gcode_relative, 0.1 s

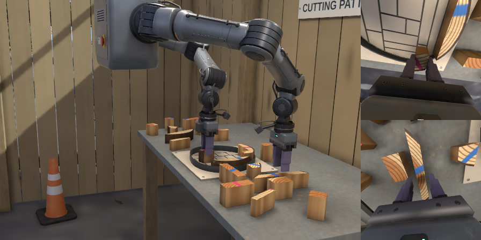R 450 -367 87, 0 0 -100, 9 100 0, 43. L 294 -103 81, 0 -1 -100, -3 -100 1, 29. Base. Camera -337 -1415 520, 36 91 -21, 93 -36 1

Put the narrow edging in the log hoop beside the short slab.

T1 G91 G1 X0.3 Y-0.2 Z-6.5
T2 G91 G1 X-0.1 Y0.3 Z-4.4 A0.0 B0.0 C0.0 S21.4
